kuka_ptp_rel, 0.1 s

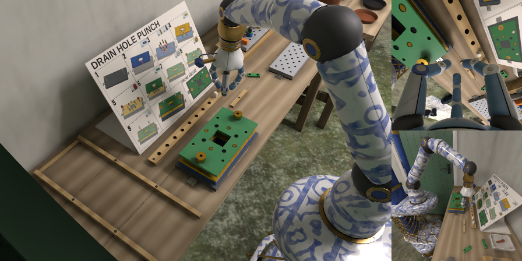R joints -12 30 -38 92 20 65 32, 523 -133 102, 0 0 -100, 44 -90 0, 27, tips 0 -21 146, 19 11 147, -18 11 146. Torso joints 439. Base. Camera 166 562 768, 37 -56 -75, -82 -57 2

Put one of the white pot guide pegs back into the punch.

PTP_REL {A1 2.75, A2 0.99, A3 3.05, A4 -1.99, A5 -1.15, A6 0.23, A7 -10.68}
GRIP(26.7)
